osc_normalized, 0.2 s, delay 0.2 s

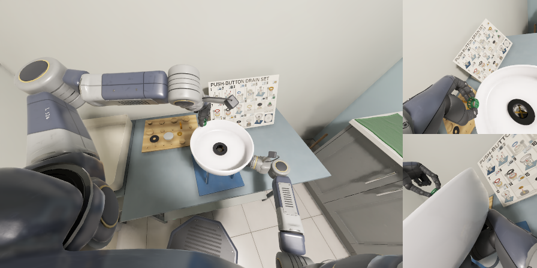R 403 5 138, -42 90 -14, 91 42 0, 13, tips 15 28 124, 15 67 125, 7 46 63, -10 43 56, -22 42 51. L 452 91 296, 0 1 -100, -100 3 0, 21, tips 15 -28 124, 23 -64 125, 6 -64 125, -10 -43 56, -22 -42 51. Base. Head 13 52. Camera 106 18 660, 60 14 -79, 23 -97 0

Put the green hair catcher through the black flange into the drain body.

[0.001, -0.002, 0.000, 0.000, 0.000, 0.000, 0.99, 0.000, 0.000, 0.000, 0.000, 0.000, 0.000, 0.000, 0.000, 0.000, 0.000, 0.000, 0.000, 0.000, 0.000, 0.000, -0.117, -0.181, -0.163, 0.005, -0.003, -0.205, 0.87, 0.000, 0.000, 0.000, 0.000, 0.000, 0.000, 0.000, 0.000, 0.000, 0.000, 0.000, 0.000, 0.000, 0.000, 0.000, 0.000, 0.000, 0.000, 0.000, 0.000]
